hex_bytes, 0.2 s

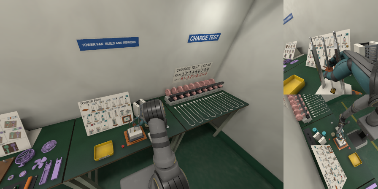R -58 625 445, -81 50 -30, -43 -16 89, 17, tips 13 24 104, 20 51 104, 6 55 105. Base. Camera 776, 0 60 80, 100 0 0

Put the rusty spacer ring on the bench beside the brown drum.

8BD82D792800800800F83800800800800800800800800800800800800
